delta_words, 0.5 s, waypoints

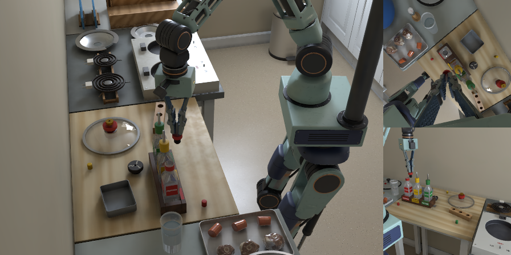R -43 855 1040, 1 100 0, -98 1 18, 8. Base. Camera 1972, 0 64 77, 100 0 0

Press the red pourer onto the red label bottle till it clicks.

R left 22 down 14 near 58 tipnear 1 close 8 B500500500
